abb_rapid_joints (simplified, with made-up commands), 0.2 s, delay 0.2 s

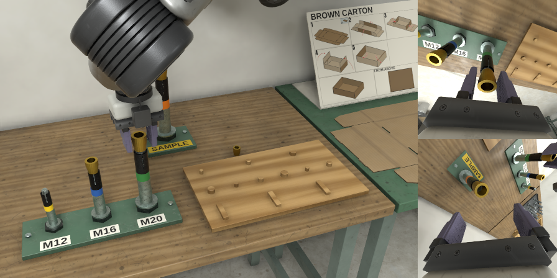R joints 31 10 -41 91 49 -94 31, 481 -1 301, -8 41 -91, -25 87 41, 94. L joints 37 56 -82 109 49 -67 -164, 353 290 189, 0 0 -100, -68 -73 0, 40. Torso joints 653. Base. Camera -68 915 672, 33 -77 -55, -92 -39 -1
T_ROB_R: MoveAbsJ [30.8,9.7,-40.7,91.2,48.5,-94.2,31.2], v10, fine, tool0;
T_ROB_R: g_MoveTo 94.0;
T_ROB_L: MoveAbsJ [37.3,56.4,-81.9,109.4,48.9,-67.0,-163.6], v10, fine, tool0;
T_ROB_L: g_MoveTo 40.0;
Set_torso [653.0];
Set_base [0.0,0.0,0.0];

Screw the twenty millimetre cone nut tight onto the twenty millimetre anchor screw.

T_ROB_L: MoveAbsJ [32.4,55.7,-75.3,109.2,47.9,-69.4,-131.8], v150, fine, tool0;
